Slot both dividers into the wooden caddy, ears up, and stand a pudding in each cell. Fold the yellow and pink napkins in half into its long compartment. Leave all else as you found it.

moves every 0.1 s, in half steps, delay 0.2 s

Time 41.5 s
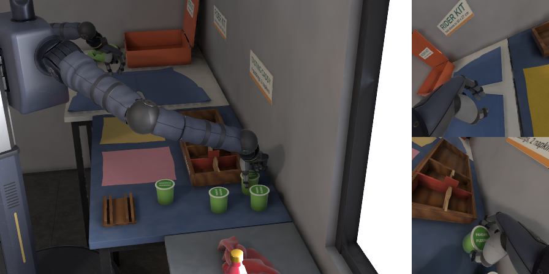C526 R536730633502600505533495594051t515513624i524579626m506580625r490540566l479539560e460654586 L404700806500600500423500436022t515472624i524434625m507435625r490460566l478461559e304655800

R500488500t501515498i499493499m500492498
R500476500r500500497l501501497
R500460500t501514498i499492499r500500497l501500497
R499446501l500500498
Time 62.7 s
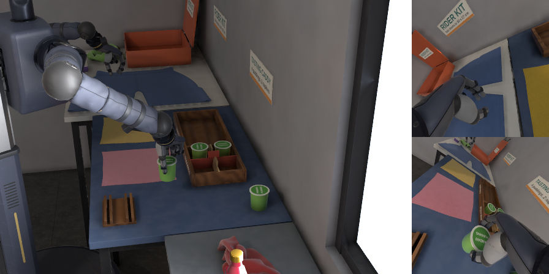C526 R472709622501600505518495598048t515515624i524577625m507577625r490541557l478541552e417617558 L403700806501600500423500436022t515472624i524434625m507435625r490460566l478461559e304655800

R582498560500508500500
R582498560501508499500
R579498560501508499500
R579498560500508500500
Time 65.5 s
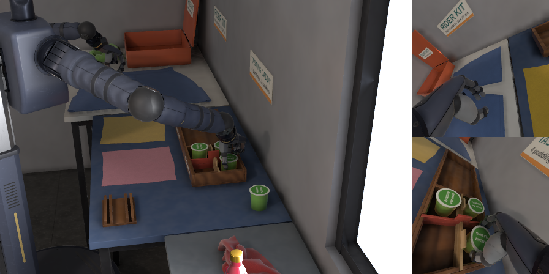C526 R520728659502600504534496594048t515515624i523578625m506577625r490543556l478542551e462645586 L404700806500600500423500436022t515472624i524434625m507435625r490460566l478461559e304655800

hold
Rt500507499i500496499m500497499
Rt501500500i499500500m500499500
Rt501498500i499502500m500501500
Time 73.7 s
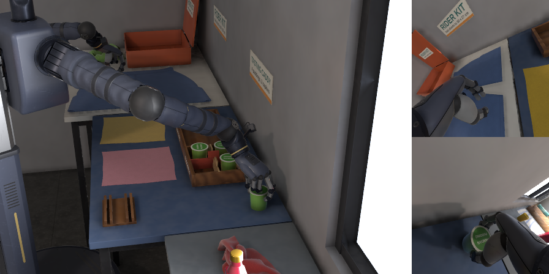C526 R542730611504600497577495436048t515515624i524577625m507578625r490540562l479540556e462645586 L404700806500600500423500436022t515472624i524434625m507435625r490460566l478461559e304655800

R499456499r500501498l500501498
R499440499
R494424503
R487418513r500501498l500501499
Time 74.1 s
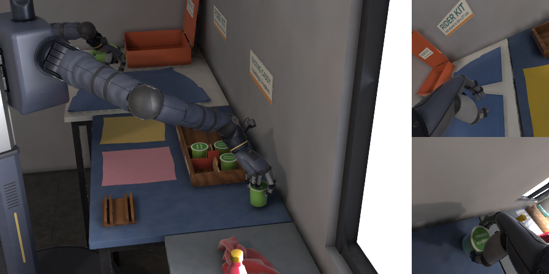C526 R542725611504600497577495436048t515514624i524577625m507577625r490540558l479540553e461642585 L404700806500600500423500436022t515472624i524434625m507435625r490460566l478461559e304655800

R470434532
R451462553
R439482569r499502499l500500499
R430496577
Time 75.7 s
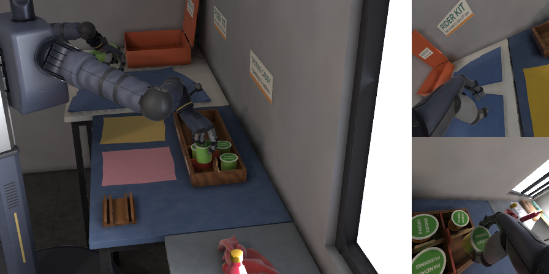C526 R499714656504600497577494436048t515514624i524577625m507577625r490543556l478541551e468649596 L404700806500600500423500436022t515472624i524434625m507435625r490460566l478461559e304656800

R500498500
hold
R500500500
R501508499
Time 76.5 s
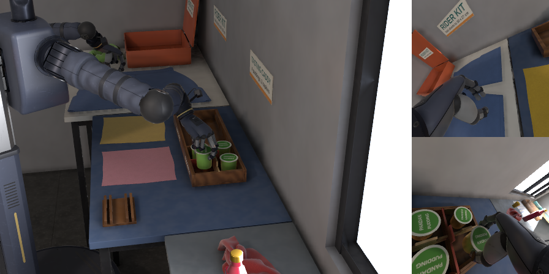C526 R499720656504600498577495436048t515514624i524577625m507577625r490543556l478541551e468651596 L404700806500600500423500436022t515472624i524434625m507435625r490460566l478461559e304656800

R500530500
R499522499
R499512499500502500500
hold
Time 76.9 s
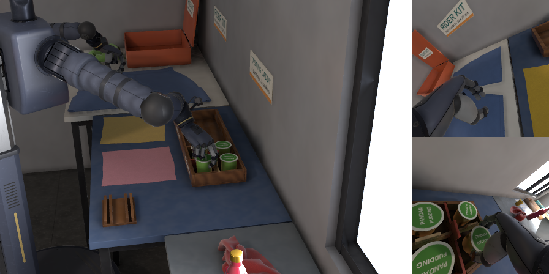C526 R499727656504600498577495437048t515514624i524577625m507577625r490543556l478541551e468654597 L404700806500600500423500436022t515472624i524434625m507435625r490460566l478461559e304655800

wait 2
R500500500t500507500i499496500m500496500
Rt500501500i500499500m500499500
Rt500499500i500502500m500502500
Rt500498500i500503500m500503500
Rt500497500i500504500m500504500
Rt500493500i500508500m500508500r500499502l500499501
Rt500490500i500511500m500511500r501497503l501497503
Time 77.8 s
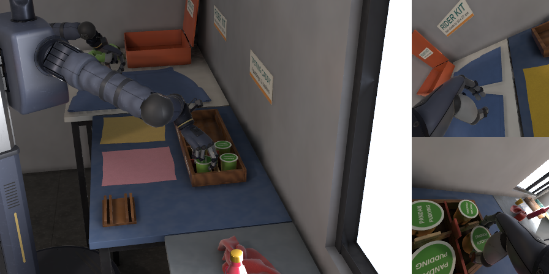C526 R499728656504600498577495436052t515512624i524579625m507579625r490543556l478541551e468655598 L404700806500600500423500436022t515472624i524434625m507435625r490460566l478461559e304655800

Rt500493500r500499505l501498505
Rr500499504
Ri500504500r500501505
R501494501r500499505l500500502
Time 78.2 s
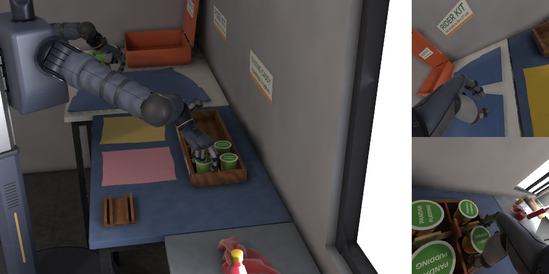C526 R499728656504600498577496436071t515503625i524588626m507590625r490541559l478539554e468655598 L404700806500600500423500436022t515472624i524434625m507435625r490460566l478461559e304655800

R501480501i500504500r500499503
R500458500r500500502l500500502
R499436499i501500500r500500501l501500502
R503428500500496500500i500499500e500466486
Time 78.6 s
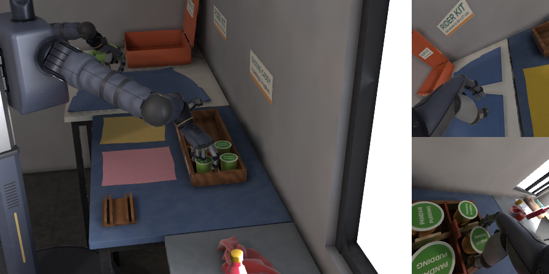C526 R499726656504600498577495436074t515502624i523592626m507591625r490540565l478539557e468654598 L404700806500600500423500436022t515472624i524434625m507435625r490460566l478461559e304656800

R506434500501492501500l501500501
R508452500501484501500i500499500l500500501
R506474500499472501500 L500500500
R504486501499464501500
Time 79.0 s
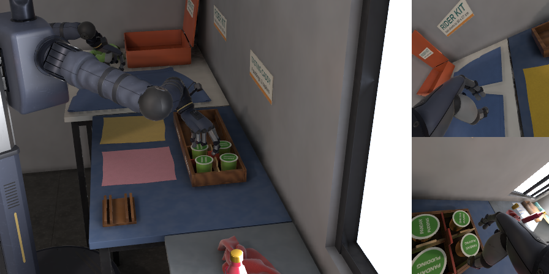C526 R500713656504600498578495438074t515502624i524592626m507591625r490540566l479539559e467648594 L404700806500600500423500436022t515472624i524434625m507435625r490460566l478461559e304655800

R504490501500464500500
R504490501501464501500
R506490500501462501500
R506490500500462500500
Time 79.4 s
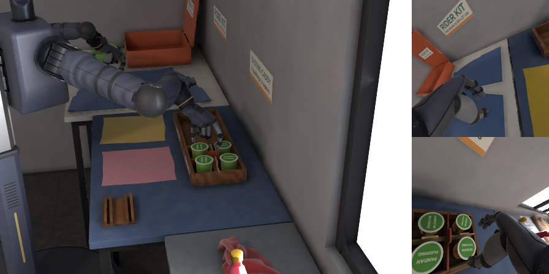C526 R501708656504600499591496459074t515502624i524591626m507591625r490540566l479539559e464643589 L404700806500600500423500436022t515472624i524434625m507435625r490460566l478461559e304655800

R504490499500464500500
R506490500501464501500
R506492500500464503500
R506492500499464501500
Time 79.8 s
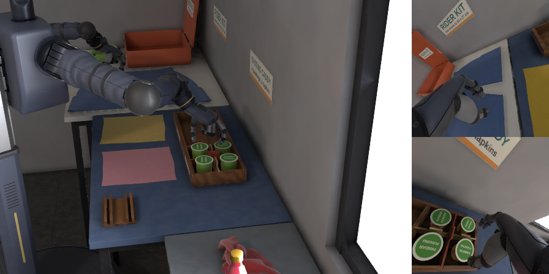C526 R502706656503600499599497483074t515502624i524591626m507591625r490540566l479539560e460639582 L404700806500600500423500436022t515472624i524434625m507435625r490460566l478461559e304655800

R506490500500464500500
R507490501501464501500
R506490500501464501500
R506490500501464501500
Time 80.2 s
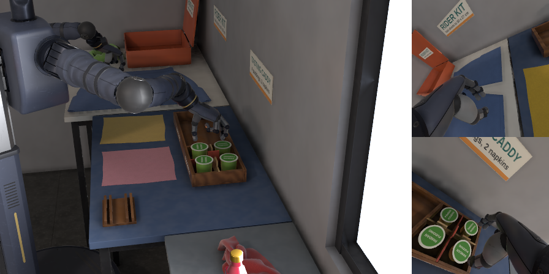C526 R503703657502600500599498515074t515502624i524591626m507591625r490540566l479539560e455635577 L404700806500600500423500436022t515472624i524434625m507435625r490460566l478461559e304655800

R507490501501464501500
R507492501500464500500
R506492500499464501500
R506492500500468503500
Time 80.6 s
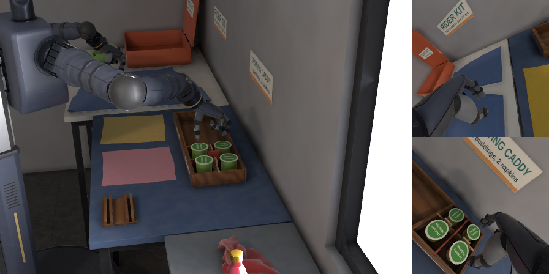C526 R505702657501600500592499539074t515502624i524591626m507591625r490540566l479539560e452631574 L404700806500600500423500436022t515472624i524434625m507435625r490460566l478461559e304655800

R506494500501476501500
R503496500500484500500
hold
hold
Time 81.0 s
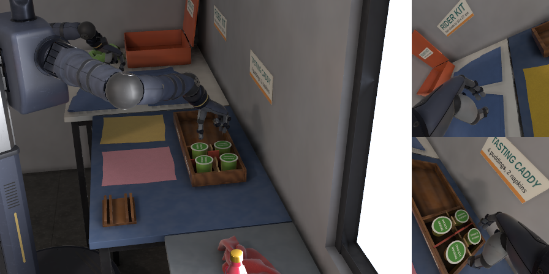C526 R506700657500600500578500562074t515502624i524591626m507591625r490540566l479539560e450630573 L404700806500600500423500436022t515472624i524434625m507435625r490460566l478461559e304655800

hold
R499500499 B499500496
B496500483
B491500465
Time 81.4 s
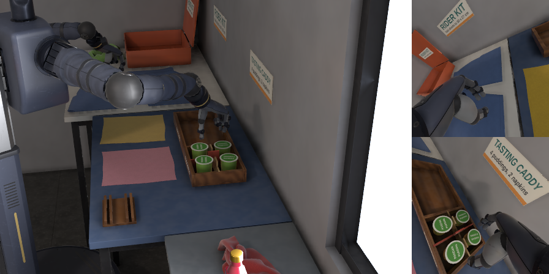C526 R506700657500600500576500564074t515502624i524591626m507591625r490540566l479539560e450630573 L404700806500600500423500436022t515472624i524434625m507435625r490460566l478461559e304655800

R499498496 L501498496 B488501450
R499498493 L501496493 B486501441
R500500494501502499500 B485501439
B485501443
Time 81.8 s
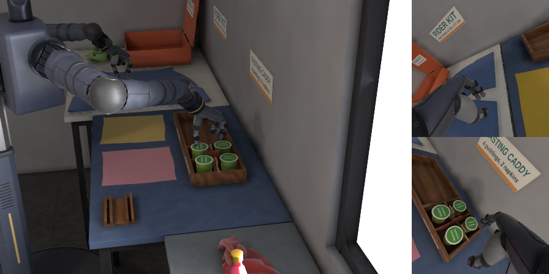C526 R503700645499600500581501559074t515502624i524591626m507591625r490540566l479539560e438630562 L411700801500600499419500441022t515472624i524434625m507435625r490460566l478461559e314655802

R497498503500500500500 B488501452
B492500467
R501500504 L500502503 B496500484
B494500489
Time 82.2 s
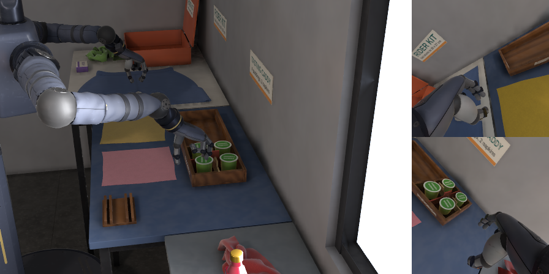C526 R489699610500600501591500541074t515502624i524591626m507591625r490540566l479539560e412630544 L430699781500600500409500458022t515472624i524434625m507435625r490460566l478461559e333656802

R503500506 L499502504 B487500477
R499498499 L496498499 B479501461
B476501455
L496494493 B480501464
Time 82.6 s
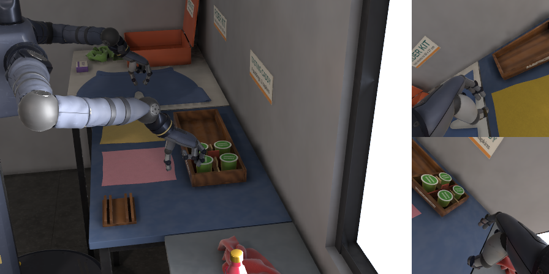C526 R483700601499600500593501536074t515502624i524591626m507591625r490540566l479539560e402630539 L434701775500600499407500464022t515472624i524434625m507435625r490460566l478461559e337655801

B489500482
R507502510 L507506510
L507508510
hold
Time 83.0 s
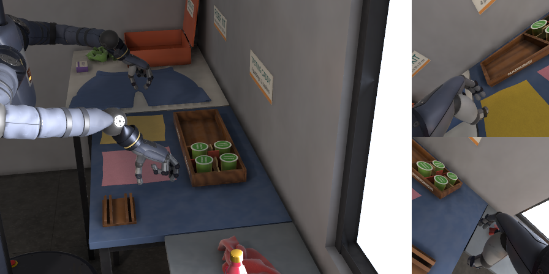C526 R466699582501600501597499525074t515502624i524591626m507591625r490540566l479539560e381630530 L436699760501600500403501474022t515472624i524434625m507435625r490460566l478461559e344656798

hold
hold
hold
hold
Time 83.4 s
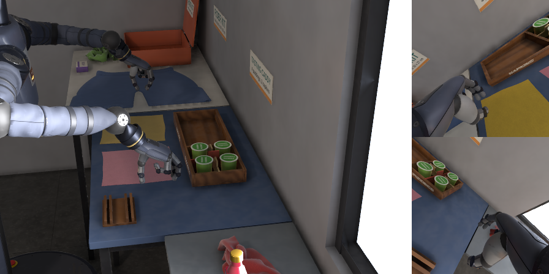C526 R467700584500600500597500526074t515502624i524591626m507591625r490540566l479539560e381630531 L437700762500600500404500474022t515472624i524434625m507435625r490460566l478461559e344655798

hold
hold
hold
Lt500503501i500496502m499499501r500500501
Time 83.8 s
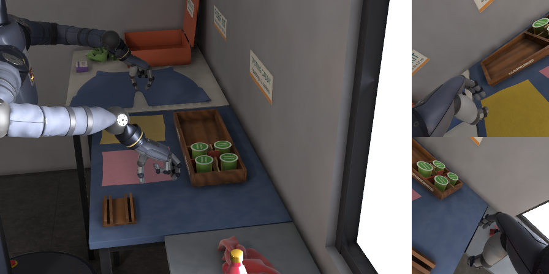C526 R467700584500600500597500526074t515502624i524591626m507591625r490540566l479539560e381630531 L437700762500600500404500474022t515472624i524434625m507435625r490460566l478461559e344655798

Lt499514502i500485503m499490502r500502510l500500502
Lt500528502i498474502m499480503r498493535l502503519
Lt500533498i497468497m498468500r497468552l498483543
Lt501526496i497476495m498475499r495441542l493447543
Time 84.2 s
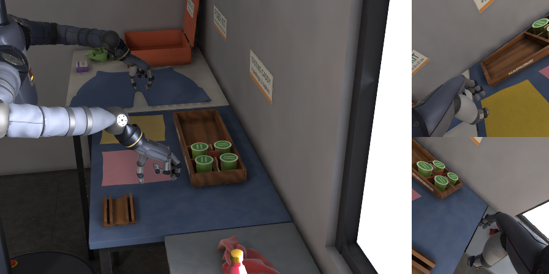C526 R467700583500600500597500526074t515502624i524591626m507591625r490540566l479539560e381630531 L437700762500600500404500474031t515476625i524428627m506432626r490461569l478461560e344655798

Lm499481497r499447519l490438521
Lm499490498r501470502l495459500
Lr501486498l500483495
Lm500498500r500491499
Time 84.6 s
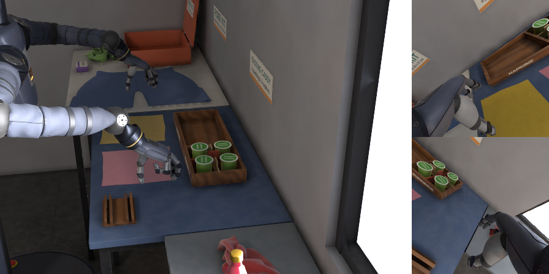C526 R467700583500600500597500526074t515502624i524591626m507591625r490540566l479539560e381630531 L437700762500600500404500474096t515510623i521399626m504399626r486409623l472415609e344655798

Lr500494499l501496498
Ll500497498
hold
Rt500498500i500502500m500501500r500500501 Ll500498499
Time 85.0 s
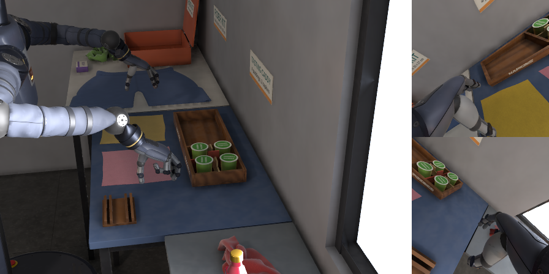C526 R467700583500600500597500526074t515502624i524591626m507591625r490540566l479539560e381630531 L437700762500600500404500474096t516512623i521399626m504394625r487393622l472398604e344655798

Rt500494500i499507500m499505500r500497512l501499504 Ll500500501
Rt500489500i498510500m498510501r498512541l501501526 Ll500500501
Rt500488498i497509499m498512500r497546553l497524546
Ri498507499m498510500r497564539l491557539
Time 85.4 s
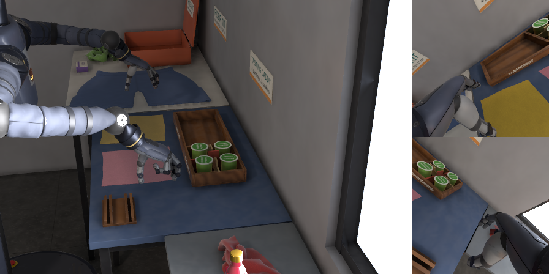C526 R467700583500600500597500526079t515500624i524594626m506593625r490539569l479538561e381630531 L437700762500600500404500474096t516512623i521399626m504394625r487393621l472396602e344655798

Rt500496499r499552513l492561515
Rr501522500l497536497 Ll500498499
Rr501509498l501513495
Rl501506497
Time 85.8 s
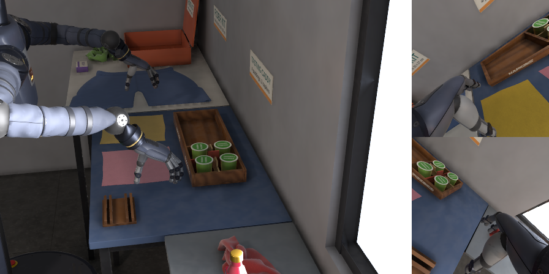C526 R467700583500600500597500526096t515489623i521605624m504605626r487591624l473578610e381630531 L437700762500600500404500474096t516512623i521399626m504394625r487393621l472397603e344655798

hold
hold
hold
hold
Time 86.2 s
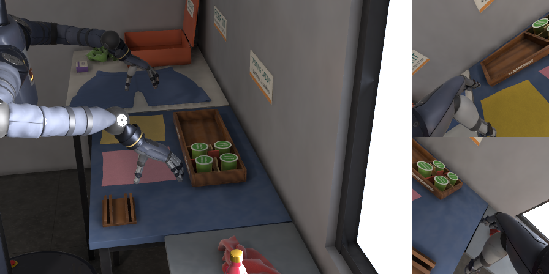C526 R467700583500600500597500526096t515488623i521604625m504607626r488606622l472602603e381630531 L437700762500600500404500474096t516512623i521399626m504394625r487393621l472395602e344655798

hold
R497502511t500510502i500494501m500494500r500494500l500495503 L499502501t499489502i500503500m500506500r500507500l500504502
R493502527i500488501m500488500r500488500l500490505 L497502503500502500500i500509500m500512500r500513500l500509505
R488506551t500508501r500488500 L496506504500504500500m500512500r500512500
R481508572500498500500t500504500i500495499m500496500r500495500 L494508508500506500500t500495500i501505498m500505500r500505500l500506503
R478510589t500503500i500501499m500496500r500497500 L491512511500508500500i501500499m500504500r500503500
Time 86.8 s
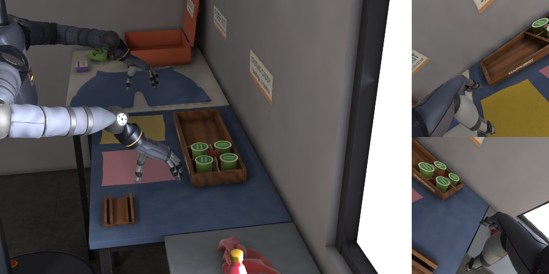C526 R467700586500600501597500526089t515495625i521597627m504600626r488600622l472598606e382631531 L436700762500600500403500474087t515504624i520404627m504400625r487400621l472400604e343655798

R477512596500498500500t500504500i500500499m500496500 L490514513500510500500t500497500i500501500r500502500l501502501
R475512600t500502501i500501500m500500499 L489518514500512500500t500496501i500503501
R475512600500498500500t500509501i500495501m500499500 L487518515500514500500t500501500i500501500m500500499
R475512600t500501500i500498500 L487518515500514500500t500496500i500502500m500501500
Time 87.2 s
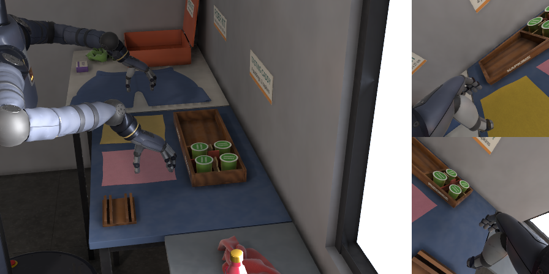C526 R462702605500600501596500527078t515500625i521592626m504593626r488593622l472593608e391637534 L435702764500600500402500480076t515499625i521408625m504408625r487407621l472406607e340654799

R475512600500498500500t500508500i500495500m500496500e572550550 L486520517500514500500t500492500i500503500m500502500
R475512600500496500500t501513500i500493500m500495500 L486520517500514500500t501488500i500505500m500503500
R475512600t500497499i500503500m501500500 L486520517500514500500t500504499i500497499m500499500
R474512599m500502500 L487520515500514500500
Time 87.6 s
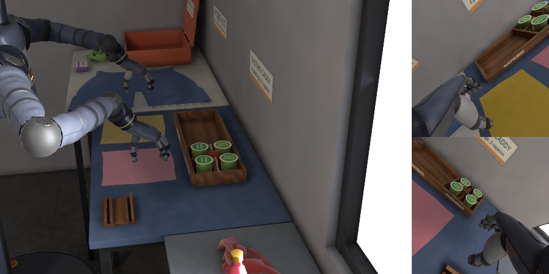C526 R456705627500600501596500528070t515505625i521589626m504592626r488592622l472593608e406648543 L432707767500600500400500491069t515494625i521411626m504409625r487408621l473406608e334652800

R475512600499498501500 L489520514500514500500i500496500
R475512600e560546595 L489522514500514500500t500503500
R475512600500498500500e551540598 L489522514500512500500
R475512600e543538601 L489522511500514500500
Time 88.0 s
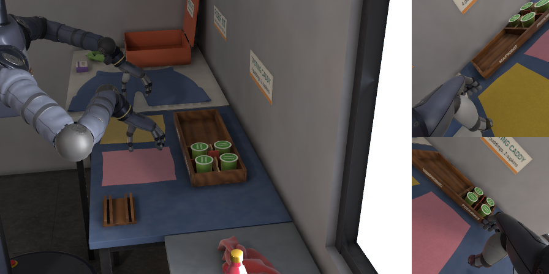C526 R450707649500600500595500530073t515504624i521591626m504591625r488592622l472593608e421661560 L429711771500600500400500502073t515497624i521409625m504408625r487408621l473406608e331650800

R474512599501498499500e533536602 L490524510500514500500
R474510599500496500500e526532603 L491524511500510500500
R474512599e519526608 L493522510500508500500
R475512600500498500500e512522606 L493522507
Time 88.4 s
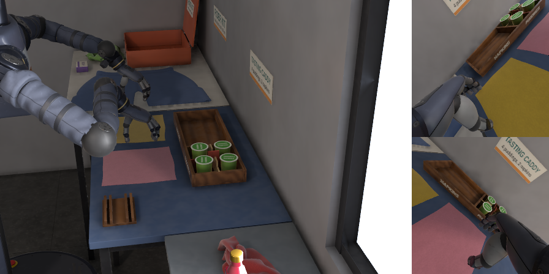C526 R444710671500600500595500531074t515503624i521591626m504592625r488592622l472593608e430669583 L427716773500600500401500512074t515498624i521409625m504408625r487408621l473406608e329649800

R475510600501498499500e505518605 L494522506500502500500
R474512599e498514603 L496522504
R474512599501498499500e492510600 L496522504
R474512599 L497522503
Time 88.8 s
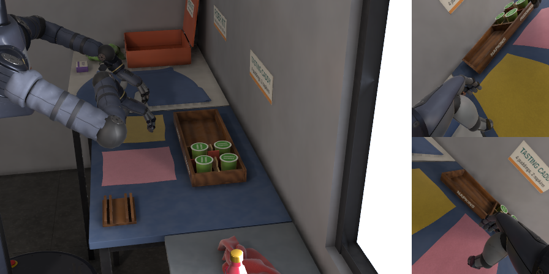C526 R439712691500600500595500533074t515503624i521591626m504592625r488592622l472593608e433674607 L425721775500600500401500516074t515498624i521409626m504408625r487408621l473406608e328649800

R475512597500498500500 L499524501
R477518593500496500500e478498589 L499524501
R478526586e480490579 L499522501
R484536564e478498558 L497520500
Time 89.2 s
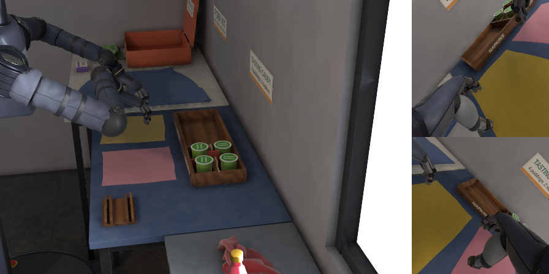C526 R433716716500600500594500534074t515503624i521591626m504592625r488592622l472593608e429676629 L424727776500600500401500516074t515498624i521409626m504408625r487408621l473406608e328651800

R490544541e477510534 L499520499
R494552523e479518515 L501518499
R499554510e483520506 L501514499
R500544503e489516500 L500510500
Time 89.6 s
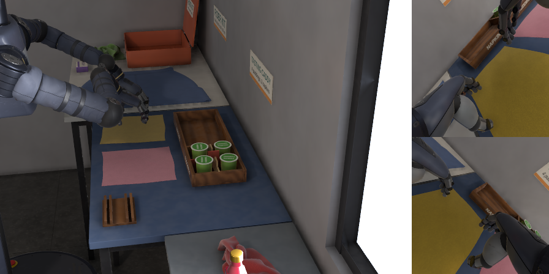C526 R429723731500600499594500535074t515503624i521591626m504592625r488592622l472593608e424676643 L424732776500600500401500516074t515498624i521409626m504408625r487408621l473406608e329653799

R499532501
R500516500 L499502499
hold
R500500497
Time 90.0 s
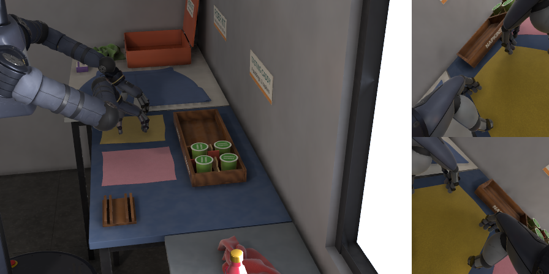C526 R428733732500600500594500535074t515503624i521591626m504592625r488592622l472593608e421679644 L424734776500600500401500516074t515498624i521409626m504408625r487408621l473406608e330654799

hold
hold
R500506500 L500504500
R501512501 L501510501
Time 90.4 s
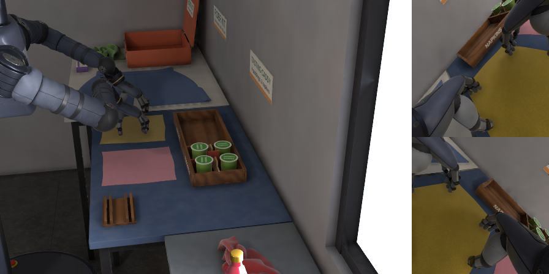C526 R428734732500600500594500535074t515503624i521591626m504592625r488592622l472593608e421680644 L424734776500600500401500516074t515498624i521409626m504408625r487408621l473406608e330654799

R501516501 L501516501
R501520499 L500518500
R501518499 L500516500
R503514500 L500512500
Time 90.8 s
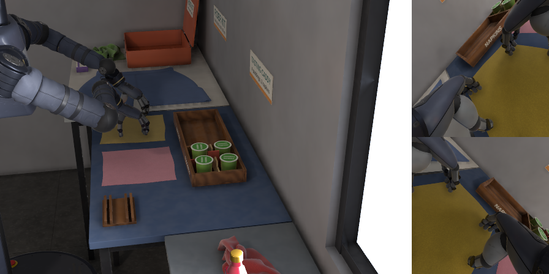C526 R428736732500600500594500535074t515503624i521591626m504592625r488592622l472593608e420681644 L424736776500600500401500516074t515498624i521409626m504408625r487408621l473406608e330655799

L500508500
hold
R499502499 L500500500500498500500
hold
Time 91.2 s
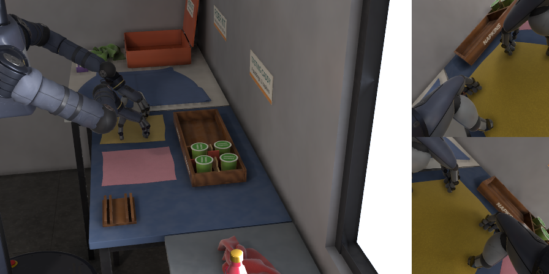C526 R429739733500600500594500535074t515503624i521591626m504591625r488592622l472593608e419682644 L424739776500600500401500516074t515498624i521409626m504408625r487408621l473406608e331657798

hold
hold
R500504500m501500500 L500504500m500501500
R500506500 L500508500
R500508500 L500510500m499500501
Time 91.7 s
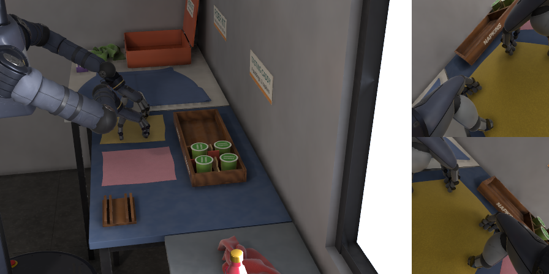C526 R429739732500600500594500535074t515503624i521591626m504592625r488592622l472593608e419682644 L424739776500600500401500516074t515498624i521409626m504408625r487408621l473406608e331657798

Rm500500501 L499512501
R500508500
hold
Rm500499501
hold
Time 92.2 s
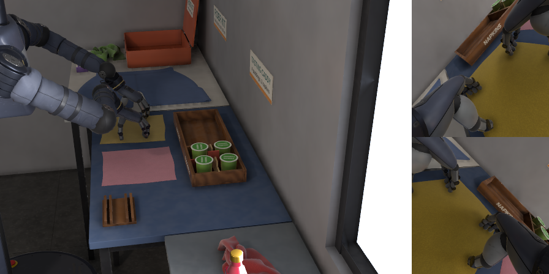C526 R429739732501600500594499535074t515502624i521591626m504592625r488592622l472593608e419682644 L425739776501600500401501516074t515499624i521409626m504409625r487408621l473406608e331657798

hold
Rt500509500i500494499m500491500r499492500l500492501 Lt501491500i500508500m500508500r500509500l500508502
R500510500t500513500i500490499m500488500r499488500l500488501 Lt500487500i500511500m500512500r500512500l500511502
Ri500489500m500492500r500488500l500488501 Li500511500r500512500l500511501
Rt501500500i500487500m500501500r500488500l500488500 Lt500501500i500512500m500499500r500512500l500511500
Ri500488500r500488500l500488500 Li500512500r500512500l500510500
Ri500488500r500489500l500495500 Lt501498500i500501500m500501500r500501500l500500499
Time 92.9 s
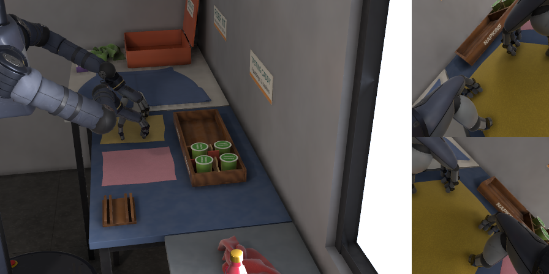C526 R429739732501600500594499535063t514507624i521582625m504589625r487581622l472581609e419682644 L425739776501600500401501516062t514493624i521418626m504415625r487419621l473418610e331657798

Rt501505500i500499500m500499500r500504500l500507500 Lt501492500i500502499m500505500r500496500l500496500
R499512499t501511500i500497499m500496500 Lt501487500i500503499m500506500
Rt500514500i500495499m500495500r500506500l500505500 Lt501487500i500505500m500505500
Rm500496500 Lt501487500i500505500m500507500r500501500l500501500
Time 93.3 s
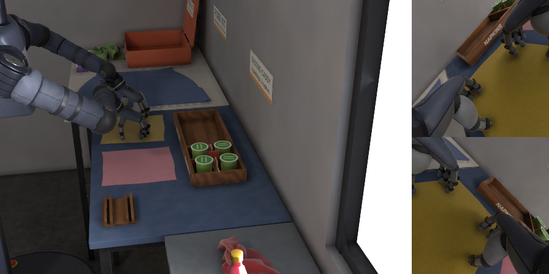C526 R429739733501600501594499535061t515507624i521576626m504590625r487570622l472574609e419682644 L425739776501600500401501516062t515494624i521419626m504414625r487425622l473422609e331657798

Rt501513499i500495499m500495500r500499500l500498500 Lt501488499r500502500l500502500
R503510500500500500500t501513499i500496499m500494500r500498500l500497500 Lt501489499i500505499m500507499r500503500l500503500
Rm500493500r500498500 Lt501489499i500505499m500507499r500503500l500504500
R501512499t501510499i500497500m500493500r500497500l500497500 Li500505499m500508499r500503500
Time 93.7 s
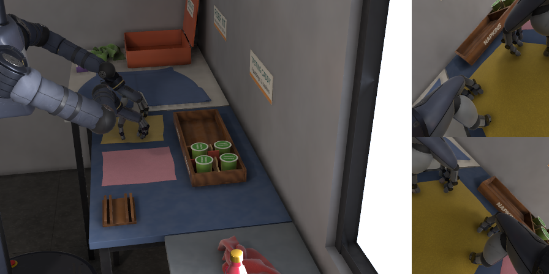C526 R428739732500600500593500536054t515511624i521571625m504589625r487576622l472579609e419682644 L424739776501600500401501516052t515487624i521424625m504416625r487424622l473422610e331657798

Rt501510499m501493500r500497500 Lt501490499i500504500r500503500l500503500
Ri500498500l500498500 Li500504500m500504500r500503500l500503500
Rt501509499i500498500m500492500r500498500l500498500 Lt501490499i500504500m500503500r500503500l500503500
Rt501509499i500498500r500498500 Lt501491499i500505500m500503500r500503500l500503500
